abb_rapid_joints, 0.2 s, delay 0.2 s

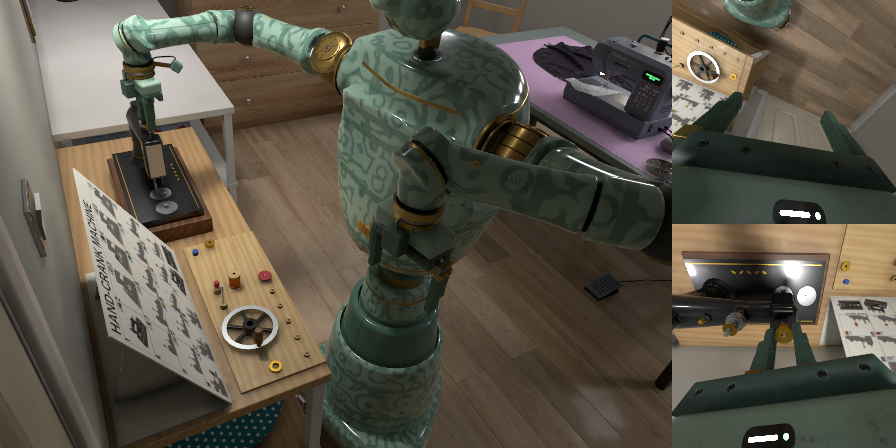R joints 53 87 -42 93 126 -114 42, 391 -553 290, 2 1 -100, -2 100 1, 23. L joints 138 63 -115 131 146 -107 98, 338 258 381, 0 0 -100, 0 100 0, 110. Torso joints 366. Base. Camera 802 599 940, -53 -57 -63, -77 64 7
T_ROB_R: MoveAbsJ [52.5,86.7,-42.3,93.2,126.1,-114.5,42.3], vmax, fine, tool0;
T_ROB_R: g_MoveTo 23.3;
T_ROB_L: MoveAbsJ [137.7,62.5,-114.9,131.5,146.0,-106.5,98.2], vmax, fine, tool0;
T_ROB_L: g_MoveTo 110.0;
Set_torso [365.7];
Set_base [0.0,0.0,0.0];

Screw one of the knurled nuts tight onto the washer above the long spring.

T_ROB_R: MoveAbsJ [52.4,86.6,-42.1,93.1,126.2,-114.6,39.3], vmax, fine, tool0;
T_ROB_R: g_MoveTo 33.2;
